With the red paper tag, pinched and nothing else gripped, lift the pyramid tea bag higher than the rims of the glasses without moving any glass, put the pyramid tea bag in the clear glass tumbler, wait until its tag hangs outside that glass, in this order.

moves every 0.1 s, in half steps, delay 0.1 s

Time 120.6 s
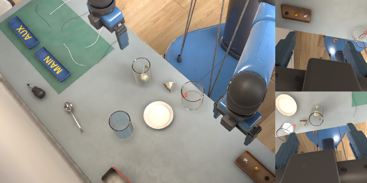C564 R458713398500600500433500574094e491679467 L538729329500600500433500575094e571688400

hold
R500504500 L500504500
R500518500e500518500 L500518500e500518500
R500534500e500536500 L501534502e500536500
R500546500e501544502 L501546502e501544502
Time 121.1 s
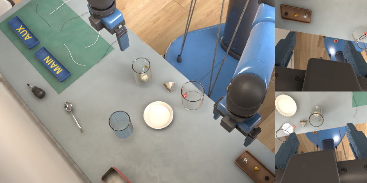C564 R459717398500600500433500574094e491683467 L539733330500600500433500575094e571692400

R500548500e501542502 L499548498e501542502
R501546502e501542502 L500546500e500542500
R500540500e500542500 L500540500e500542500
R500540500e500542500 L501540502e500542500
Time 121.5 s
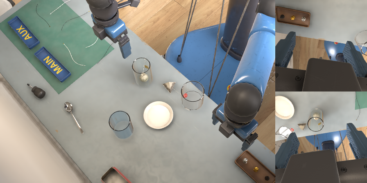C564 R458727398500600500433500574094e491693467 L538744329500600500433500575094e571701401

R500536500e500540500 L500536500e500542500
R500524500e499536496 L500524500e499536498
R500508500
hold
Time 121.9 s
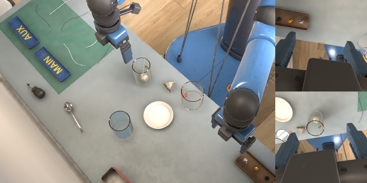C564 R458733398500600500433500574094e491700467 L538749329500600500433500575094e571708400

hold
hold
hold
R514506497497500499460 L495500510500500500460
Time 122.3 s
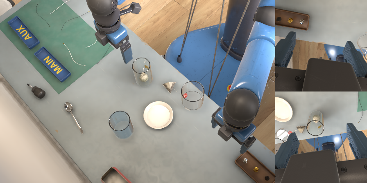C564 R458732398500600500433500574094e491699467 L539749329500600500433500575094e571708400

R532514494493500498460 L491500523500500500460
R557526491493500498460 L484500542500500500460
R579538489492500497500 L479500557
R591544486492500497460 L476500567500500500460
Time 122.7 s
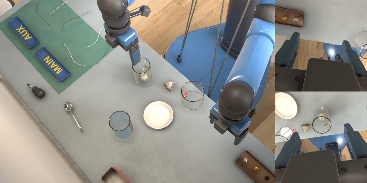C564 R470738396501600495433505574070e497703470 L535749338500600500433500575065e571710406

R595546485492500497460 L475502569500500500470
R590554485492500497460 L473508568
R584566485492500497460 L473514568
R569578484491500499500 L476522565
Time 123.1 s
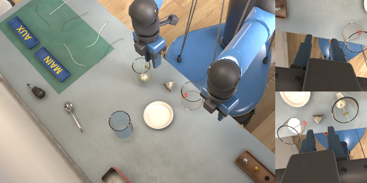C564 R490750393504599489434510574012e505707476 L529751353500600499433501575035e574713416

R556588483490500497500 L478530560
R539592485492500497500 L483536550
R524588489492500497500 L487538539
R512568491490500497500 L492532524
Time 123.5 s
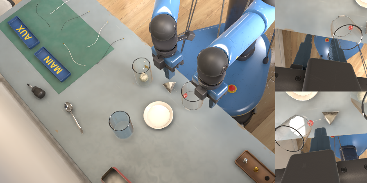C564 R499770389505599484434515573000e508708478 L525758364500600500433501575035e577714423

R505544492490500497500 L496520512
R500520496 L498510505
hold
R501500502
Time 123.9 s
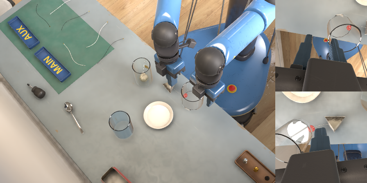C564 R500776388506598480434519573000e508708479 L525761366500600500433500575035e578714424

hold
R500500500
hold
R502502499 L501504502
R504508499 L503512503
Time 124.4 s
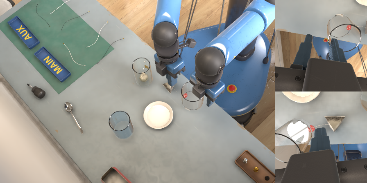C564 R500776388506598480434519573000e508708479 L525761366500600500433500575035e578714424

R507514495 L506520504
R509518495 L508524503
R509522495 L505524502
R509524495 L503520501
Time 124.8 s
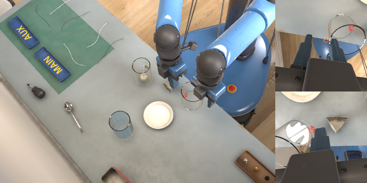C564 R502780387506598480434519573000e508708477 L526766366500600500433500575035e579715426

R507526495 L500516500
R505528496 L500510500
R504526499 L500506500
R502522499 L500506500
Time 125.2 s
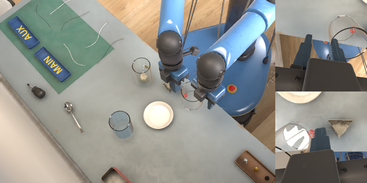C564 R503786386506598480434519573000e508707474 L526769366500600500433500575035e579715426

R502516499 L500504500
R502510499 L502502499
R501506502 L502502499
hold
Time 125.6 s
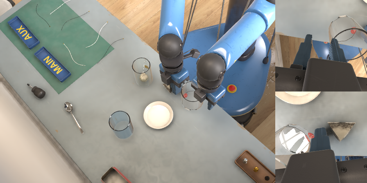C564 R503789386506598480434519573000e508706473 L526770366500600500433500575035e579715426

hold
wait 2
R497502503501500502500 L500504500
R497504508503500501500
R495504508503500501500
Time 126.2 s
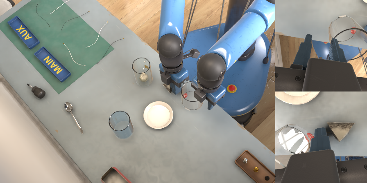C564 R503789387506598480434519573000e508706474 L526770366500600500433500575035e579715426

R495502508503500503500
R495502508
R495500508503500501500
R494500511503500501500
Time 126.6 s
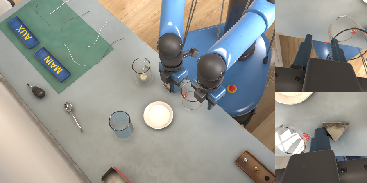C564 R502790389504598482434516573000e508707475 L526770366500600500433500575035e579715426

R494502511503500503500
R494502511
R494504511503500503500
R494504511
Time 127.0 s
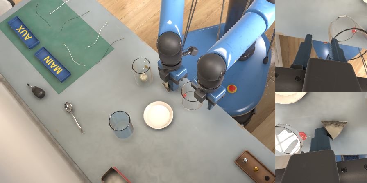C564 R501789391503599483433514573000e508707476 L526770366500600500433500575035e579715426

R492504514503500503500
R492504514
R492504514505500502500
R494504511
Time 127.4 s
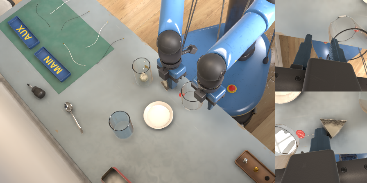C564 R499790393501599485433512573000e509708478 L526770366500600500433500575035e579715426

R493504509503502501500
R493502509503502501500
R494502511503500503500
hold
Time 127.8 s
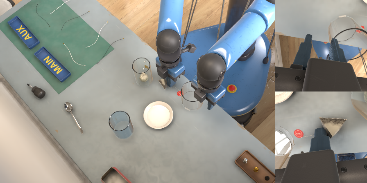C564 R498790395500599487433510574000e508708479 L526770366500600500433500575035e579715426

hold
hold
hold
R496500495499506503500 L502498499
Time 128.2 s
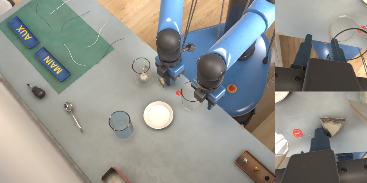C564 R498790396499599487433509574000e509708479 L526770366500600500433500575035e579715426

R492500490497512508500 L502492499
R489498487495514510500 L501478497
R489498487498512511500 L504466494
R486498491500512511500 L511452483
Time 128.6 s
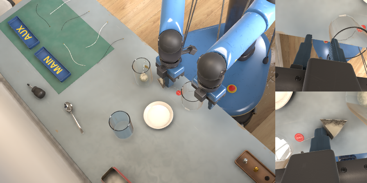C564 R496790394492599486439507579000e509708478 L526766366500600500433500575035e579715426

R483498496503512507500 L517444472
R486500503505514507500 L523448459
R490502512509514507500 L527460447
R495502519513514506500 L530472439
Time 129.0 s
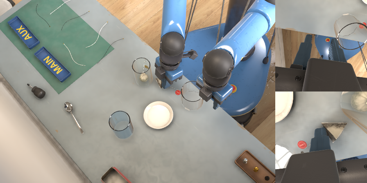C564 R493790393485598489447501585000e509707475 L531755359500600500433500575035e577714421

R497500520512512504500 L532478438
R497500520512510504500 L531480441
R497500520511510502500 L529482446
R499498515511506500500 L522488457
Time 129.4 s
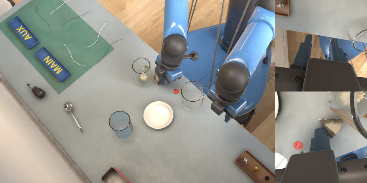C564 R492790398481598500454491589000e510706473 L537750345500600500433500575035e574712412

R500498511511502500500 L515492473
R500500506 L506496489
R499500503 L501498497
hold
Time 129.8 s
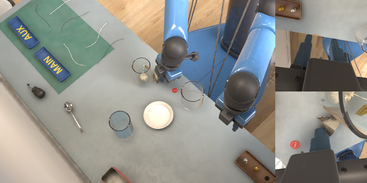C564 R492790400481598506456486589000e510705471 L540749340500600500433500575035e574711410

hold
hold
R503494497
R506486493500498500500
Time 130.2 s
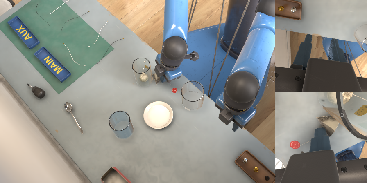C564 R492790400481598506456486589000e510705471 L540749340500600500433500575035e574711410

R506480493501488497500
R505478496501476497535
R506474493502462495500
R509470490504446494500
